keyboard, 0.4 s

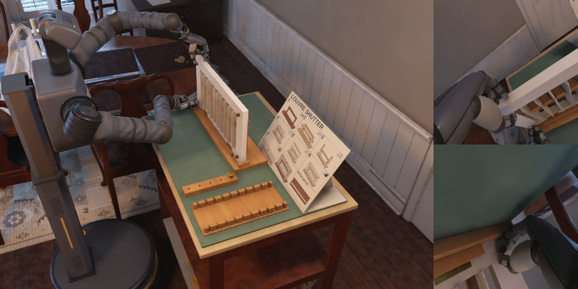R -118 1129 1733, 92 7 38, -34 64 69, 11, tips 15 33 124, 24 59 125, 6 59 125, -10 43 56, -22 41 51. L -84 873 1697, 4 100 1, -92 4 -39, 18, tips 15 -23 124, 15 -68 125, 6 -43 74, -10 -40 66, -21 -39 59. Base. Camera 1191, -1 63 78, 100 1 0

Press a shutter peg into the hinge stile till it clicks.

R> z13 thumb 0 -2 0 index -1 6 0 middle 1 3 1 ring 0 -1 5 little 1 -2 6 L> z3 index 0 -1 0
